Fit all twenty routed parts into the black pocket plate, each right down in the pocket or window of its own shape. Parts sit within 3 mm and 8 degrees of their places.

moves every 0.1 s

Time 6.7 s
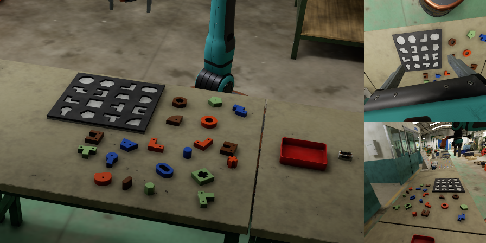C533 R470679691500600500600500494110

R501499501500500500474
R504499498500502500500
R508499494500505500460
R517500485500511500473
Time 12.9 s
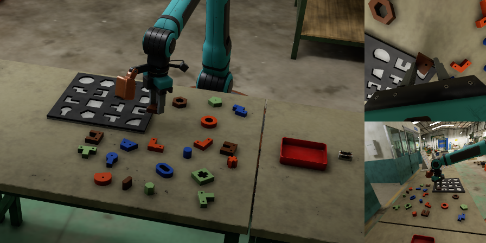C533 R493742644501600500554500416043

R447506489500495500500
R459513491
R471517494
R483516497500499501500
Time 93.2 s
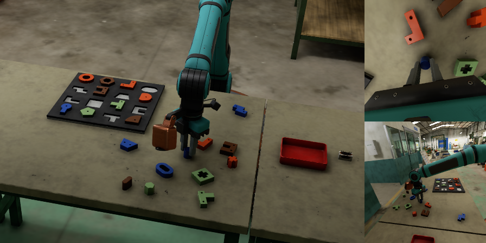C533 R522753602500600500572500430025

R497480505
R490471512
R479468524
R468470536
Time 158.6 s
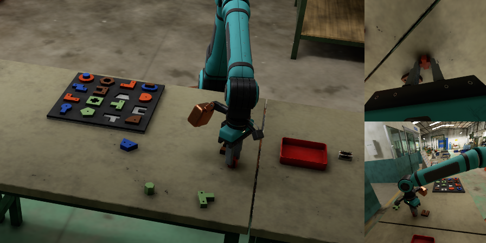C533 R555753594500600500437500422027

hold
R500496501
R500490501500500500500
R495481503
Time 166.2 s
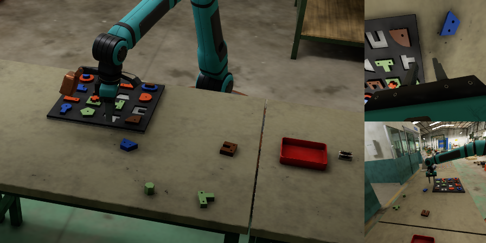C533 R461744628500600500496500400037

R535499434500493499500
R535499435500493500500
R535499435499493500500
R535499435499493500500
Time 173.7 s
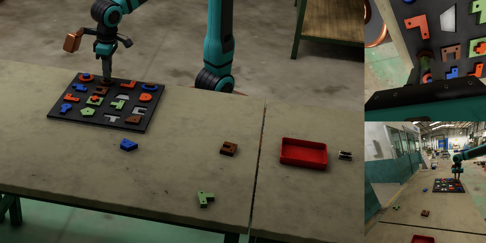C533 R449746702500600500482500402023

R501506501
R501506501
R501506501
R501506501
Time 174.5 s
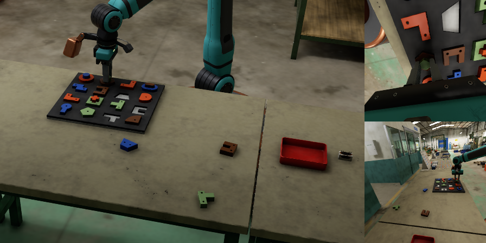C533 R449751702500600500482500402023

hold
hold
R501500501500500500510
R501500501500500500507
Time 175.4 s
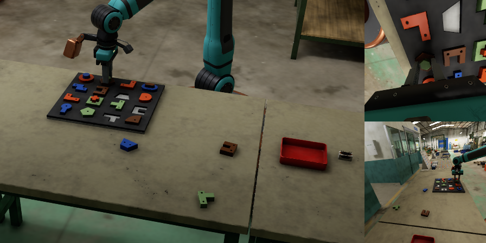C533 R449751702500600500482500402030

R510480486500494500500
R518480471500489500513
R528484456500484500500
R534490445500480500526
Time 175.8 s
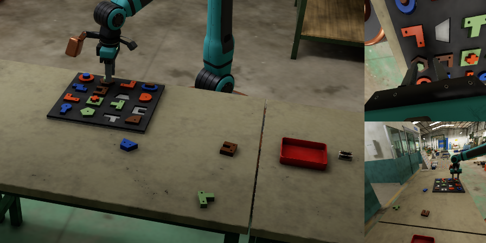C533 R453745694500600500492500400043

R538494439499478500500
R540497437499477500500
R540497436499476499500
R540499436499476499500
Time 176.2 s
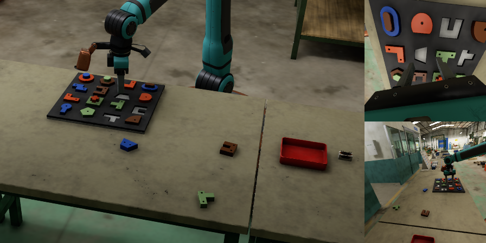C533 R465744674500600500517500401056

R540498435499476499500
R541499435499476500500
R541499435499476500500
R541499436499476500500
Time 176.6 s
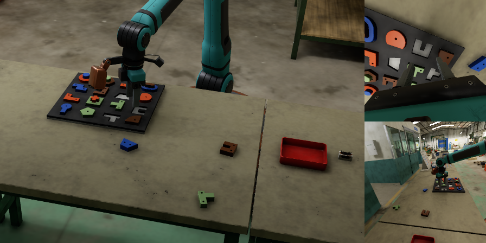C533 R477744653500600500542500409056

R541499436500477499500
R541499436500477499500
R540499435500477499500
R540499435499476499500
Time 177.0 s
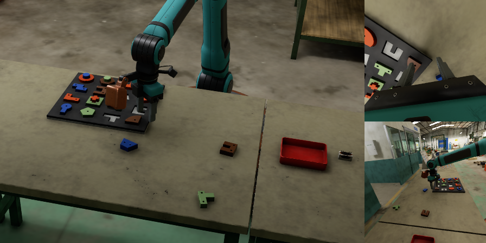C533 R489744633500600501564501423056

R540499435499476499500
R540499436499476500500
R540499436499476500500
R541499436499476500500
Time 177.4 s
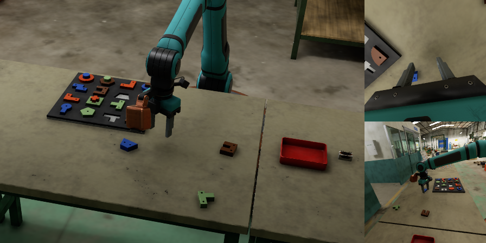C533 R501744612500600501582501443056

R541499436499477499500
R540499435499477499500
R540499435500477499500
R540499435500476500500
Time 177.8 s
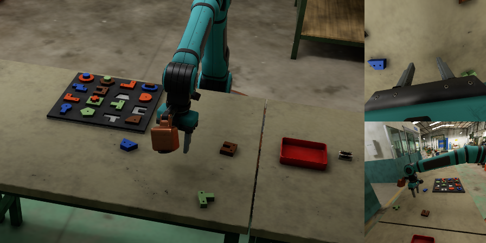C533 R514744591500600500594500466056

R540499436500476500500
R539500437499477500500
R538501439499478499500
R535503443499479499500
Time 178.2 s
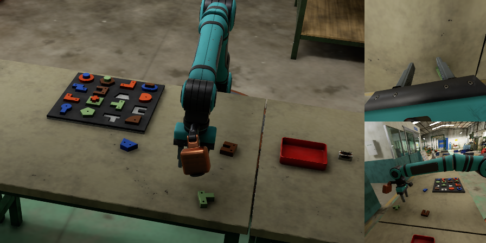C533 R526744570500600500600500492056

R530506451500482499500
R524509461500485500500
R516511475500490500500
R510511486
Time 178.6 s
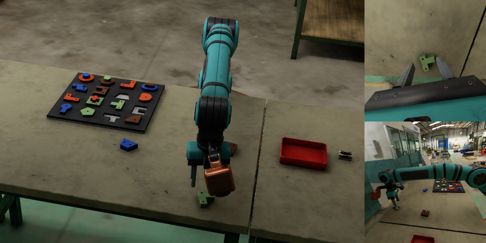C533 R534747556500600501600500510056

hold
hold
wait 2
R500499501
hold
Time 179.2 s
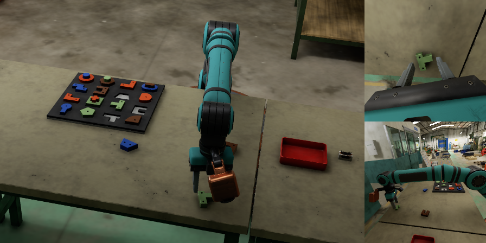C533 R535749554500600501599500512056

R499499501
R499499501
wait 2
R500499501
R500502501
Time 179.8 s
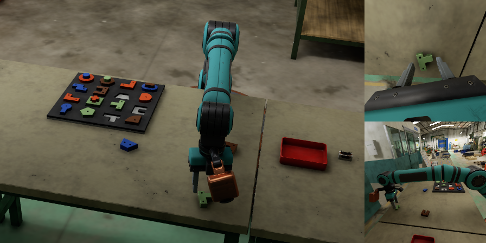C533 R535749554500600500599500512056

R500506501
R500511501
R500513501
R500513501
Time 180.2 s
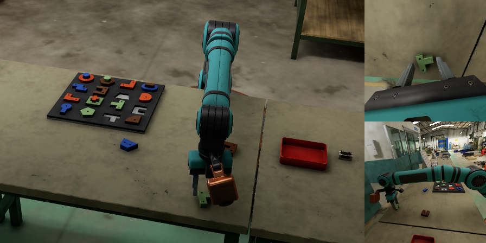C533 R535752554500600500599500512056

R500510501
R500506501
R500503501499501500460
R500501501500501500460
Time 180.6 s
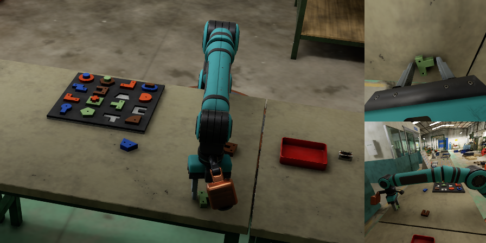C533 R535755554500600500599500511056

R500500501500500500460
R500500501500500500490
R500499501500500500490
R501493501500500500490
R499485503500501500500
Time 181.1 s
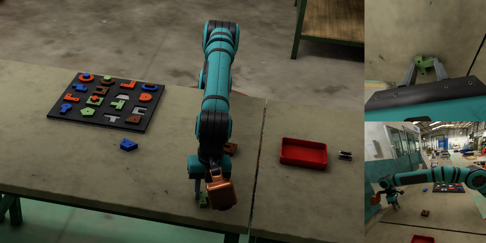C533 R535755554500600500599500511041

R493474510500505500500
R484467520500511500500
R473467533500519500500
R463472545500526500500
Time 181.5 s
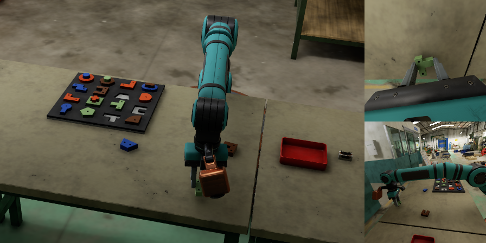C533 R531747559500600500600500501041

R457480553500530500500
R453487557500532500500
R452493558500533501500
R452496558500534501500
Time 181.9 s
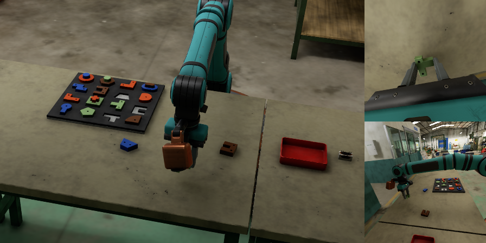C533 R517742576501600500594499467041

R452498558500534501500
R452498559500534501500
R452498559500534501500
R452498559500534501500
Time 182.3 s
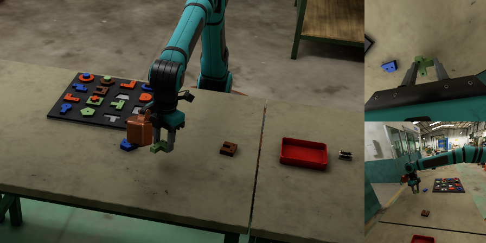C533 R501742594500600500575499434041

R452498559500534500500
R452498559500534500500
R452498559501534500500
R452499558501534501500
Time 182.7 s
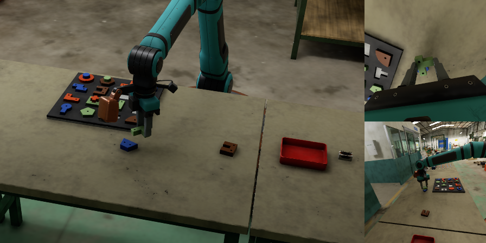C533 R486742613501600499545499411041

R452499558501534501500
R453500558500534501500
R455503556500532501500
R458506552500530501500
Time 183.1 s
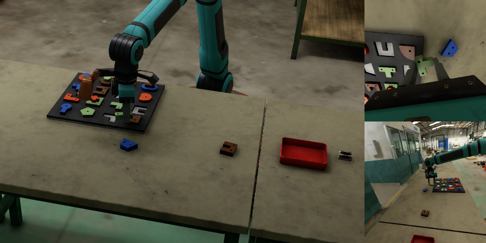C533 R471743632501600499509499400041

R464512544501525501500
R472516534501520500500
R483517521501512500500
R492515511
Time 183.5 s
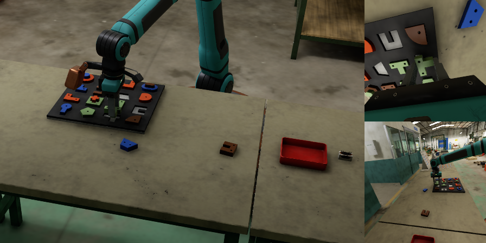C533 R461748644501600499484500401041

R498509505
hold
hold
hold
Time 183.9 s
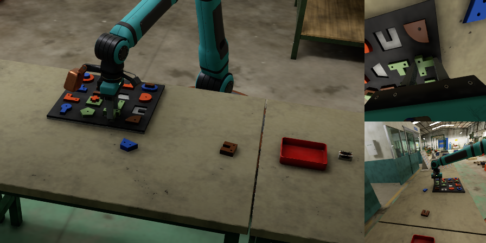C533 R460750645500600500483500402041

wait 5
R502499501
R502500501
R501502501
R501503501
R501505501500501500500
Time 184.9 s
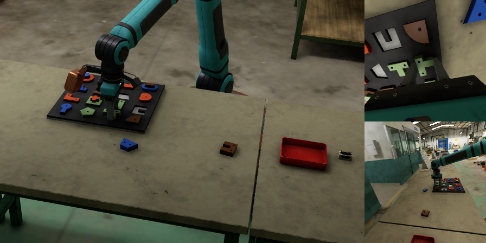C533 R460751645500600500483500401041

R501506501
R501505501
R501504500
hold
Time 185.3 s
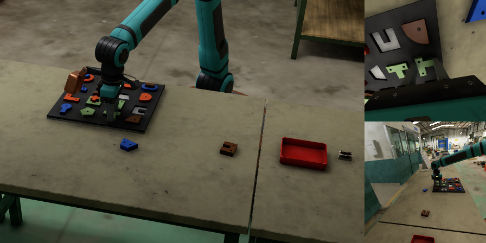C533 R460753645500600500482500402041

hold
R501500500
R501500501499500500510
R501499501499500500507
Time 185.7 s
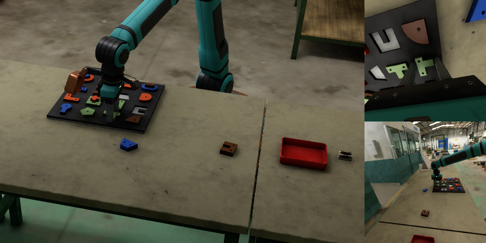C533 R460753645500600500482500402051

R501499501
hold
hold
R501494501
R501490499
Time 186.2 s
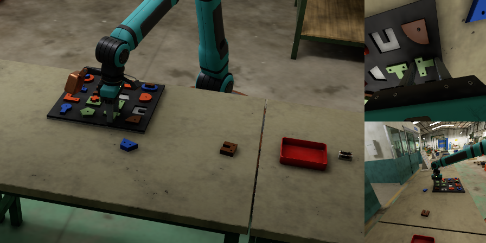C533 R460753645500600500482500402048

R504482493500502500500
R508476484500505500500
R515476469500510500500
R521481456500514500500
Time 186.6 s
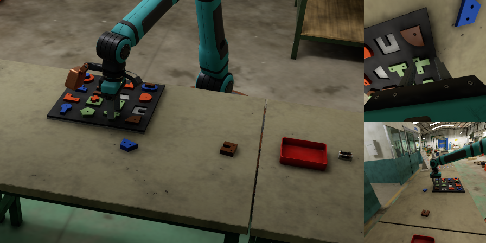C533 R462747640500600500477500403048

R526488446500516500500
R527493443500518500500
R527499445500517500500
R524502450499516500500
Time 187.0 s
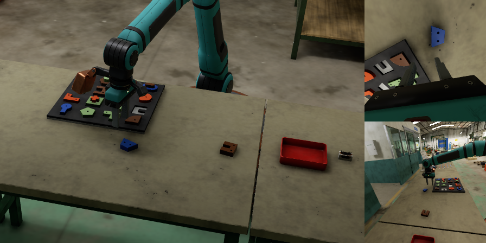C533 R470744623500600500459500409048

R520506458499513500500
R516508467499510500500
R511509479500507500500
R507510489
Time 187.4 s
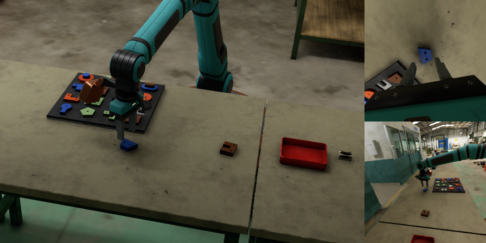C533 R475747611499600500448500415048

hold
hold
hold
hold
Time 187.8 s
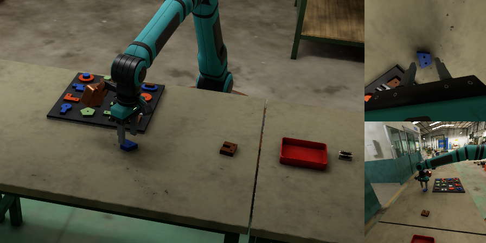C533 R476749609499600500447500415048

R500503501
R500507501
R500511501
R501513501500501500500
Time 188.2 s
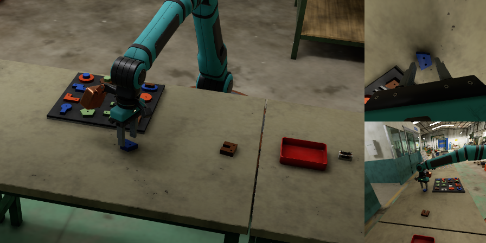C533 R475751609500600500447500415048

R501513501
R501511501
R501507501
R501503501499500500460
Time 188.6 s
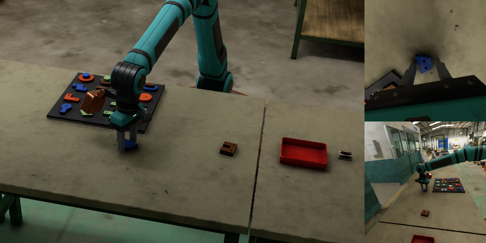C533 R476755609500600500446500416048

R501501501499500500460
R501499501500500500460
R501499501500500500490
R501498501500500500490
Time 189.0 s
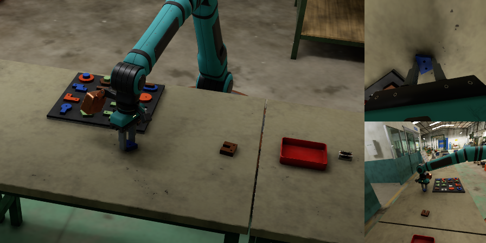C533 R476755609500600500446500416033

R501492501500500500490
R500485501500499500500
R500473506500493500500
R499466511500485500500
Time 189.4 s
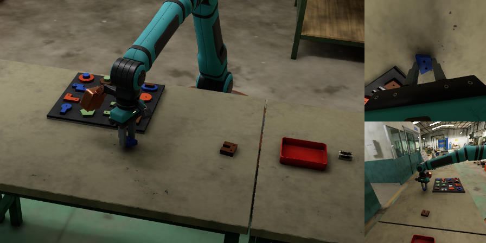C533 R475751610500600500449500414033

R498466518500475500500
R497472523500468500500
R497482527500464500500
R497489528500462500500
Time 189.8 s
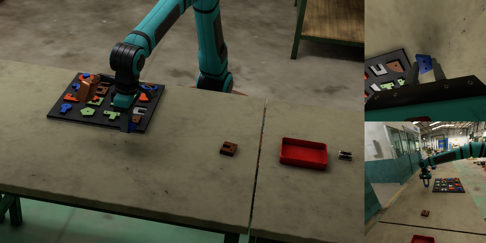C533 R474743617500600500482500402033

R497494528499461500500
R496496529499461500500
R496498529500461500500
R497498529500460500500
